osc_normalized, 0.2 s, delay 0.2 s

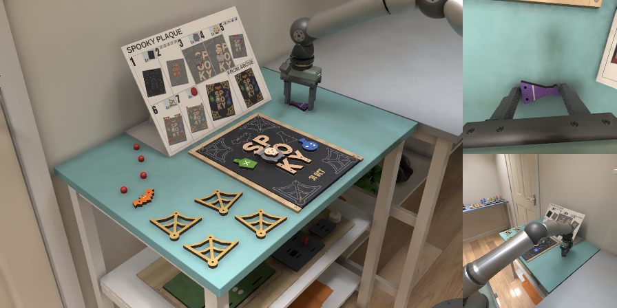R 717 14 813, 0 0 -100, 99 15 0, 67. Base. Camera -40 1132 1537, 56 -61 -56, -74 -67 -1

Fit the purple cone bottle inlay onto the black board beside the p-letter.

[-0.001, 0.000, -0.003, 0.000, 0.000, 0.000, 0.12, 0.000, 0.000, 0.000]
